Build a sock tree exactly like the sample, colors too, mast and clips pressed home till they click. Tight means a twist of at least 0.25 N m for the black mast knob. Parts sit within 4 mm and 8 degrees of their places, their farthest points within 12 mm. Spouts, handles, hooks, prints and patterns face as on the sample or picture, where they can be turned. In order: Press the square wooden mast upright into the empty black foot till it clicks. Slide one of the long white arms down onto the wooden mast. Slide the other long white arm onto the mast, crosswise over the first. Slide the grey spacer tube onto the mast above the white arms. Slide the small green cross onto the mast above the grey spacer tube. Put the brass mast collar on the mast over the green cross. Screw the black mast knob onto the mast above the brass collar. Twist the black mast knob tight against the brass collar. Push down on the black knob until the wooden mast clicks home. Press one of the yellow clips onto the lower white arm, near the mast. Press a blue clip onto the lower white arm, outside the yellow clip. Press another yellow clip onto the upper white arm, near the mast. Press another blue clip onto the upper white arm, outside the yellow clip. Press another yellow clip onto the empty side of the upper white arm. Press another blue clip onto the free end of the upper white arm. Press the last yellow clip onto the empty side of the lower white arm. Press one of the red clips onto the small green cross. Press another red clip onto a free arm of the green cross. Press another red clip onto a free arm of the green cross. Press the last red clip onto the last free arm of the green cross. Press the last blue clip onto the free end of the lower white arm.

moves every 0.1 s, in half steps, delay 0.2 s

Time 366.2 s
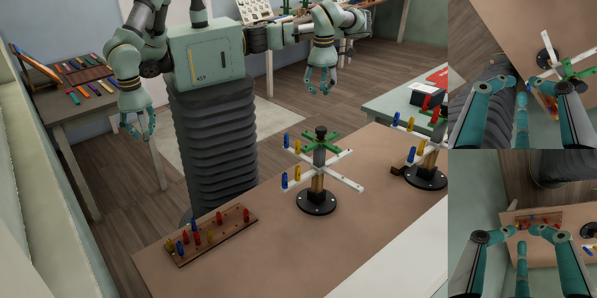C533 R429614456500600500600500495026t500479646i518510646m481510647e459511502 L572614504500600500555500416026t500521646i519490646m482490646e614577555

B500500499
B500499492
B501497479
B501494464
B501492450
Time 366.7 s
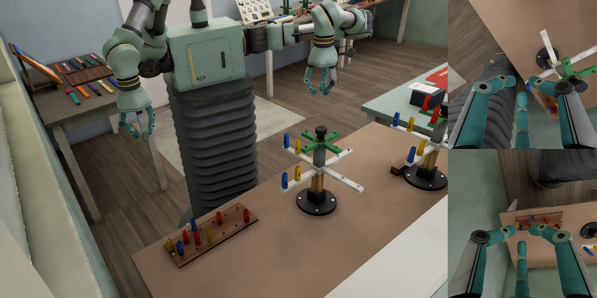C533 R428614457500600500600500493026t500479646i518510646m481510647e459511502 L571615503500600500554500416026t500521646i519490646m482490646e614577555

B501490439
B501489430
B501488425
B501488423
B502489424
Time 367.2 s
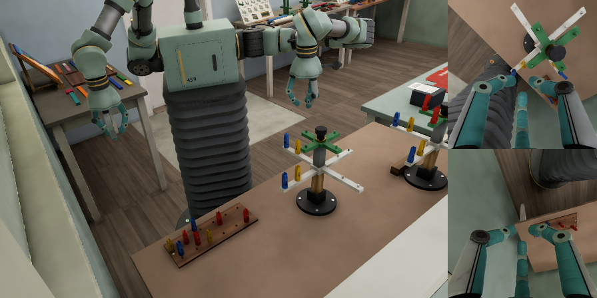C533 R402615465500600500596500473026t500479646i518510646m481510647e443511504 L551615482500600500535500406026t500521646i519490646m482490646e605577527

B501490429
B501491438
B501492449
B501494463
B501496478
